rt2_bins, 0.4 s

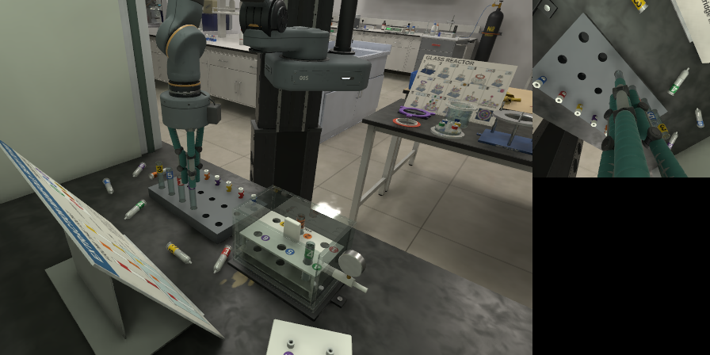R 385 -342 112, 1 0 -100, 66 -75 1, 15. Camera 1062 -300 485, -86 17 -48, 17 98 5

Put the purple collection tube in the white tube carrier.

0 128 129 180 128 128 128 232
